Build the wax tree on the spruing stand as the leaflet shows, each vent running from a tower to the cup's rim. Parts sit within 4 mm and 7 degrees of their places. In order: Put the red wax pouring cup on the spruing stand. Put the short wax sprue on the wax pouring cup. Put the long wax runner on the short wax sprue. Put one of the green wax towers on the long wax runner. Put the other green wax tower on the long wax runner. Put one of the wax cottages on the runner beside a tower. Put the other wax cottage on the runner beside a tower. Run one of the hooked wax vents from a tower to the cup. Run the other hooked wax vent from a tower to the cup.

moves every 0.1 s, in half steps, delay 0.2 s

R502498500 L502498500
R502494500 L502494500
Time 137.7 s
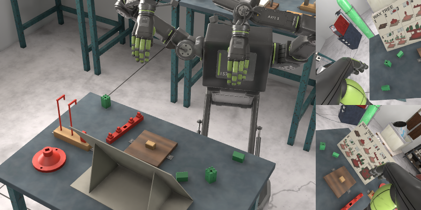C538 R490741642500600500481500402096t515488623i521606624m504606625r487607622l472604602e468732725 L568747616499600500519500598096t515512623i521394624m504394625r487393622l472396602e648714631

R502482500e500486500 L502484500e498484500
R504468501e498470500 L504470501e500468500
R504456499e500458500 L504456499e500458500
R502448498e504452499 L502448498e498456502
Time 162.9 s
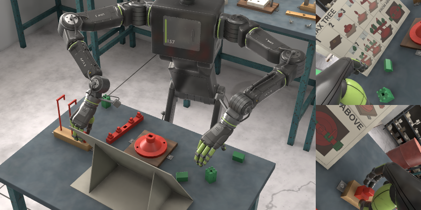C538 R425819610484598510447500415027t515524624i523567625m506566625r490540566l479539560e411736687 L546799563500600500587500550096t515512623i521394624m504394625r487393622l472396602e625742623

R501498504t500504500i500496500m500495500
Rt500505500i500496500m500495500
Rt500499500i500496500m500500499
Rt500504499i500499500m500497499
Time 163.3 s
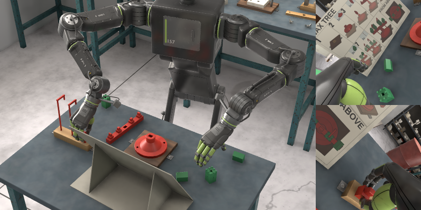C538 R425819610484598509447500415021t515527625i524563625m506562626r490540566l479539560e411736687 L546799563500600500587500550096t515512623i521394624m504394625r487393622l472396602e625742623

Rt500511497i500497498m500494497r500500498l500500498
Rt501518495i499494498m499491497r500500497l501500497
Rt501518495i499493498
R500498502m499491496r500500497l501501497
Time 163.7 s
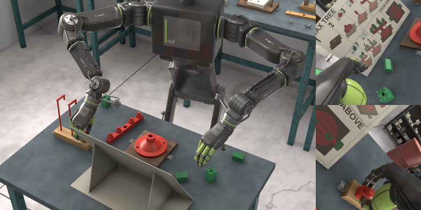C538 R425819610485598510447500415019t515528624i524563625m506562625r490540565l479539558e411736687 L546799563500600500587500550096t515512623i521394624m504394625r487393622l472396602e625742623

Ri499492497m500490496r500500497
Rl500500498
R498500500m500491496r500500497l500500498
Re503496496
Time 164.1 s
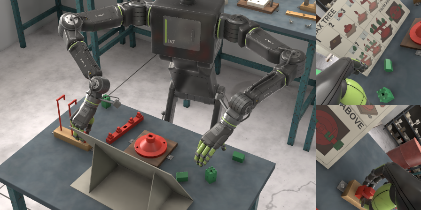C538 R425819610485598510447500415019t515528624i524562625m506562625r490540561l479540555e411736687 L546799563500600500587500550096t515512623i521394624m504394625r487393622l472396602e625742623

Ri499493498r500501497l500501498
hold
hold
R500482502r500501498l500501498
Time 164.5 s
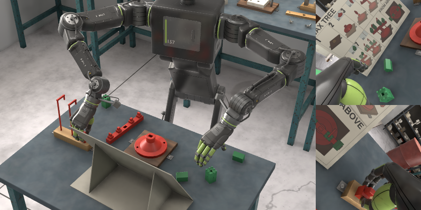C538 R425819610485598510447500415019t515528624i524562625m506562625r490541558l479540553e411735687 L547799563500600500587500550096t515512623i521394624m504394625r487393622l472396602e625742623

R500460502
R504438503
R512428502498498500500t502517495r500501499e500462508
R539434499
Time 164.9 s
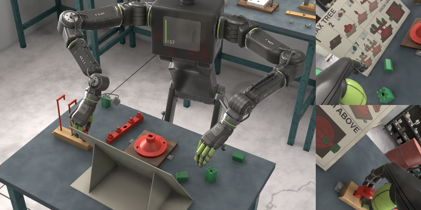C538 R425810610485598509447500415019t515528624i524562625m507562625r490542557l478541551e410732689 L546799563500600500587500550096t515512623i521394624m504394625r487393622l472396602e625742623

R568448495
R595470492502498500500
R605482492e544486441
R611490493e553488435
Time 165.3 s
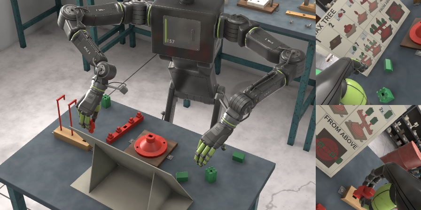C538 R441801609485598509449500414019t516528624i524562625m507562625r490542556l478541551e414726684 L546799563500600500587500550096t515512623i521394624m504394625r487393622l472396602e624742623

R609490493e557492436
R609492493500498498500e561496439
R609492493e567500440
R607490492500498500500e572500443
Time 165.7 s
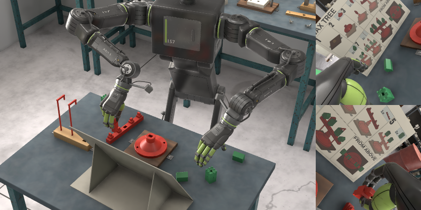C538 R465799606485598509449500414019t516528624i524562625m507562625r490542556l478541551e426724671 L547799562500600500587500550096t515512623i521394624m504394625r487393622l472396602e625742623

R605490492500498500500e575500448
R599492493e574502453
R587496495500498498500e567506462
R553510498
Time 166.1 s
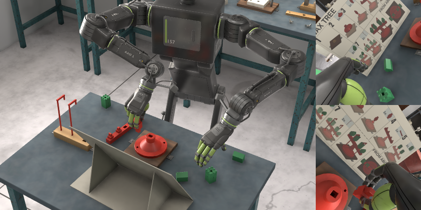C538 R486798604485598509450500413019t516528624i524562625m507562625r490542556l478541551e442724659 L547799562500600500587500550096t515512623i521394624m504394625r487393622l472396602e625742623

R520520502
R500514502
R498504502
hold
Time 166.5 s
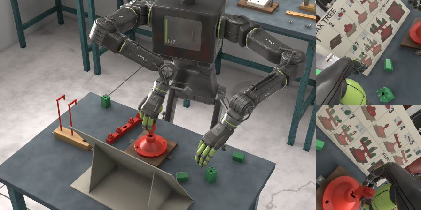C538 R493801604485599509451501413019t516528624i524562625m507562625r490542556l478541551e448726656 L547799562500600500587500550096t515512623i521394624m504394625r487393622l472396602e624742623

hold
R499508504500498502500
R497518506
R495522505
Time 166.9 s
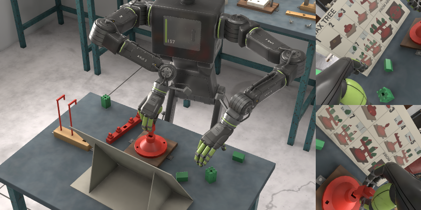C538 R493803604485598509451500413019t516528624i524562625m507562625r490542556l478541551e448727656 L547799563500600500587500550096t515512623i521394624m504394625r487393622l472396602e624742623

R495520503500498500500
R497520504
R499518504
hold
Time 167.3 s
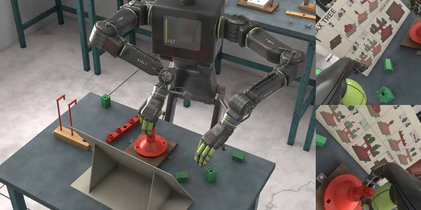C538 R492807604485598509452501412019t516528624i524562625m507562625r490542556l478541551e448730655 L547799562500600500587500550096t515512623i521394624m504394625r487393622l472396602e624742623

R500502502
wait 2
Rt500513497i499495499m500494498
Rt500504499i500498499m500498499
Rt500499500i500501500m500501500
Rt500497500i500503500m500503500
Rt500495500i500505500m500505500
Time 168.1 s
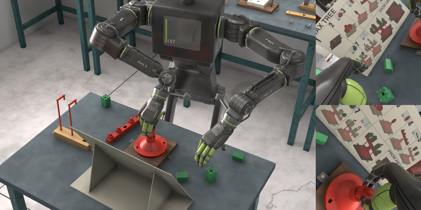C538 R493808604484598509452500412021t515527624i524563625m507562625r490542556l478541551e448731655 L547799562500600500587500550096t515512623i521394624m504394625r487393622l472396602e624742623

R497498504t500484499i500517500m500515499r500500503l500500503
Rt500486500i500516501m500518500r500499504l500499503
Ri500512500r500500505l501498506
Rt500497500r500500504l500499504
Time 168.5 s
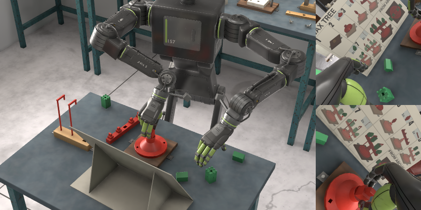C538 R492809604485598509452500412052t515512624i524580626m507579625r490542559l478541553e448731655 L547799562500600500587500550096t515512623i521394624m504394625r487393622l472396602e624742623

Rr499500503l500500503
Rl500500502
Rr500500502
hold
Rl501500501
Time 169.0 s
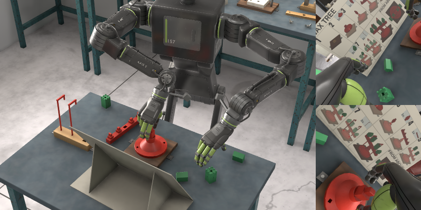C538 R492808604485598509452500412056t515511624i524582625m507583625r490542564l478540558e448731655 L547799562500600500587500550096t515512623i521394624m504394625r487393622l472396602e624742623

R500496502r500499501
Rl500500501
R499492504r500499501
R499478504r500499501
R499458504
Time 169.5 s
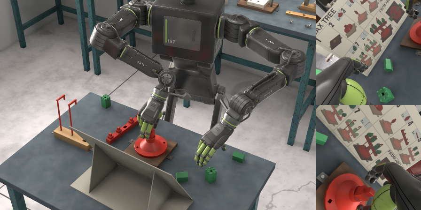C538 R492807604485598509452500412056t515511624i524582625m507583625r490541565l478540559e448730655 L547799562500600500587500550096t515512623i521394624m504394625r487393622l472396602e624742623

R498440502e500460508
R495434505500496500500e493458513
R480454510500482498500
R460486517501468494500
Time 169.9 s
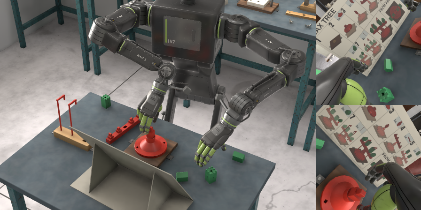C538 R492797604484598509453500412056t515511624i524582625m507583625r490540566l478540559e447723657 L547799562500600500587500550096t515512623i521394624m504394625r487393622l472396602e624742623

R443512519502456492500
R436524524502448492500
R437528529502446492500e411518570
R443528532500446492500e420520574
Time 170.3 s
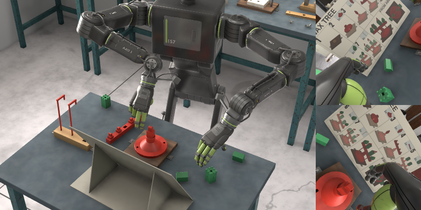C538 R480799608487599505487503401056t515511624i524582625m507583625r490540566l478540559e429724668 L546799562500600500587500550096t515512623i521394624m504394625r487393622l472396602e624742623

R452526537500444492500e428520578
R457528545502444490500e438518578
R462528550502446490500e449514574
R469528555502446492500e461508566
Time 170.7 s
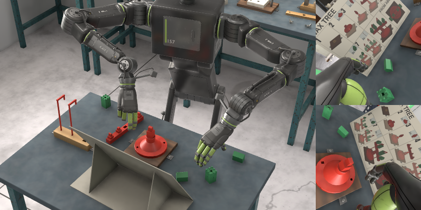C538 R471804615491600502524504403056t515511624i524582625m507583625r490540566l478540559e413728685 L547799563500600500587500550096t515512623i521394624m504394625r487393622l472396602e625742623

R476528561500446492500e468510561
R480526561500446492500e470522559
R483522554501454494500e476526548
R487518544501462494500e485522534
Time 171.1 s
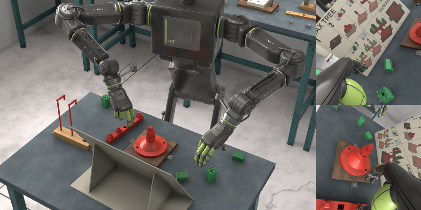C538 R465811628496600500560502420056t515511624i524582625m507583625r490540566l478540559e406731699 L546799563500600500587500550096t515512623i521394624m504394625r487393622l472396602e624742623

R492512531501472496500
R496508520500482498500
hold
R499498504500496500500
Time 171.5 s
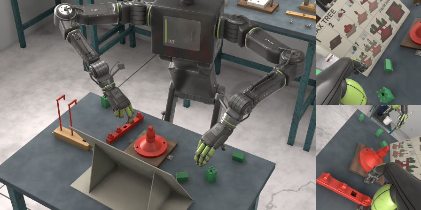C538 R463814635500600500576500435056t515511624i524582625m507583625r490540566l478540559e403735705 L546799563500600500587500550096t515512623i521394624m504394625r487393622l472396602e624742623

R499498504
hold
hold
hold
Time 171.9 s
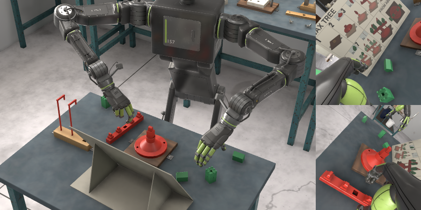C538 R463814635500600500577500436056t515511624i524582625m507583625r490540566l478540559e403735705 L546799563500600500587500550096t515512623i521394624m504394625r487393622l472396602e624742623

hold
hold
R502498502
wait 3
R506512501t500505500i500495500m500495500
R511526498
R508534500t500505500i500495500m500495500
R506534501t500504500i500495500m500495500
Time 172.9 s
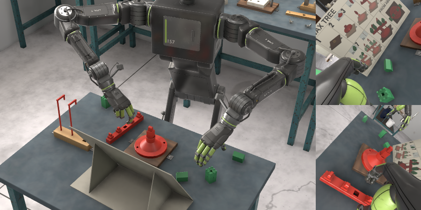C538 R464817635500600500577500436049t515514624i524578625m507579625r490540566l478540559e403736703 L546799563500600500587500550096t515512623i521394624m504394625r487393622l472396602e624742623

R502534502t500504500m500495500
R500532502t500504500i500496500m500495500
R500530502t500504500i500496500m500495500
R502524502i500496500m500495500
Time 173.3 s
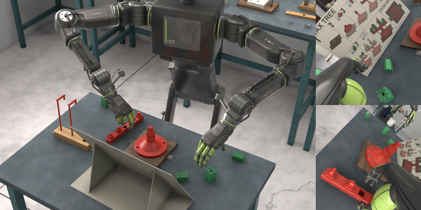C538 R465825635500600500577500436039t515519624i524573625m507573625r490540566l478540559e404740701 L546799563500600500587500550096t515512623i521394624m504394625r487393622l472396602e624742623

R500514502t499503500i500496500m500495500
Rt499503500i500496500m500495500
R502498502t500504500i500496500m500495500
Rt500504500i500496500m500495500
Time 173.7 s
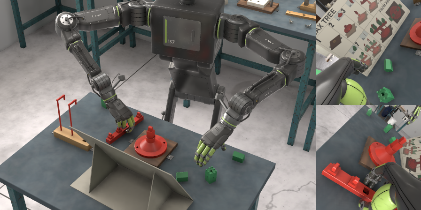C538 R465829634500600500577500436029t515523624i524568625m507566625r490540566l478540559e404742700 L546799563500600500587500550096t515512623i521394624m504394625r487393622l472396602e624742623

Rt500504500i500496500m500497500
Rt500504500i500496500m500501500
Rt500499500i500496500
Rt500501500i499500500m500499499
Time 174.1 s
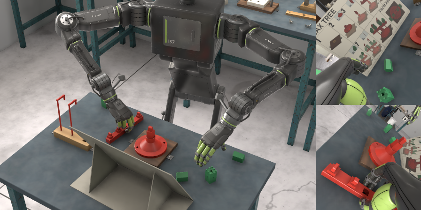C538 R465829635500600500577500436022t515526624i524564625m507564626r490540566l478540559e404742700 L546799563500600500587500550096t515512623i521394624m504394625r487393622l472396602e624742623

Rt501509498i499497499m499494498r500500499l501500499
Rt502519495i499493498m499490497r500500497l501500498
R500494502t502525492i499489496m499488495l501500497
R502476502t502523492r500500497
R504456499500504500500t502523492i498488496m500488495r500500497l500500498
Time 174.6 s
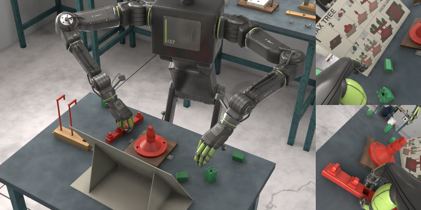C538 R465828635500600500577500436019t515529624i524563625m506562625r490540564l479540557e404742700 L546799563500600500587500550096t515512623i521394624m504394625r487393622l472396602e624742623

R510444492500518500500r500500497l500500498
R520440483500534500500r500500497l500501498
R527438477500546500500e504492491
R530434469500556500500r500501497l500501498e505508485
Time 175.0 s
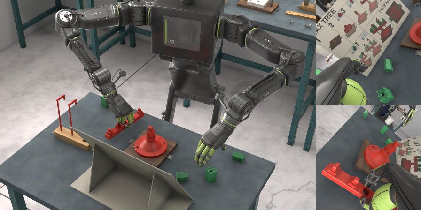C538 R466820633500600500570500429018t515529624i523562625m507562625r490540561l479540555e404736701 L546799563500600500587500550096t515512623i521394624m504394625r487393622l472396602e624742623

R529432467500560500500e512500470
R530432469500560500500e521486453
R533432468498558500500r500501498l500501498
R533440466500558500500
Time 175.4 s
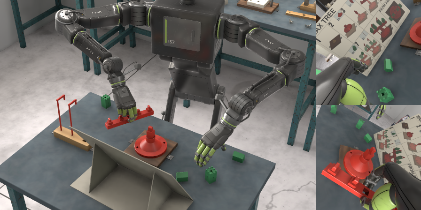C538 R473804625500600500531500405018t515529624i523562625m507562625r490541558l478541553e407736695 L546799563500600500587500550096t515512623i521394624m504394625r487393622l472396602e624742623

R538452463500558500500
R541462457500558500500r499502499
R546476450500560500500e579482407
R549486448500558500500e589486411
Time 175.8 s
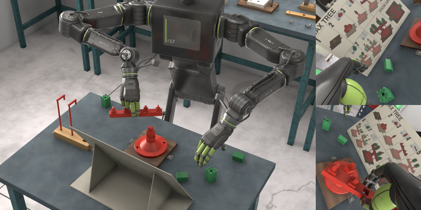C538 R481793616500600499488499401018t515529624i523562625m507562625r490542556l478542551e417731679 L546799563500600500587500550096t515512623i521394624m504394625r487393622l472396602e624742623

R546492454500550502500e586494425
R538498463500540502500e572504443
R523512476498526500500e548510464
R508524491498512500500
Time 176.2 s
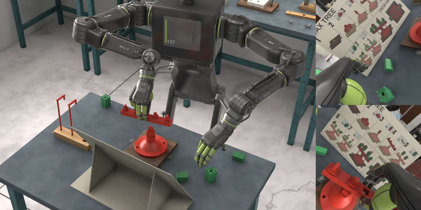C538 R490792607499600500455499410018t515529624i523562625m507562625r490543556l478542551e435730662 L547799562500600500587500550096t515512623i521394624m504394625r487393622l472396602e625742623

R498518500500504500500
hold
hold
hold
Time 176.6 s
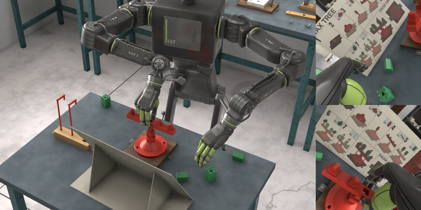C538 R492795604499600499447499415018t515529624i523562625m507562625r490543556l478542551e437732660 L546799563500600500587500550096t515512623i521394624m504394625r487393622l472396602e624742623

R501506506498498502500
R502518509
R500524508
R497522504
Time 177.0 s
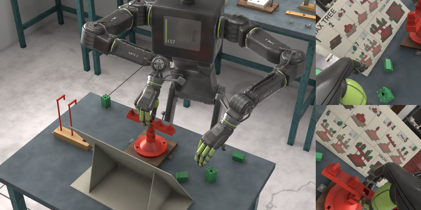C538 R492797604499600499448498414018t515529624i523562625m507562625r490543556l478542551e438733660 L547799562500600500587500550096t515512623i521394624m504394625r487393622l472396602e625742623

R498520502
R500516502
R499510504t501522492
hold
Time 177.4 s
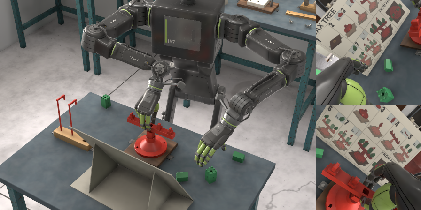C538 R492802605499600499448498414018t515529624i523562625m507562625r490543556l478542551e438736660 L547799562500600500587500550096t515512623i521394624m504394625r487393622l472396602e625742623

hold
hold
hold
Li501500500r500508501l500501501
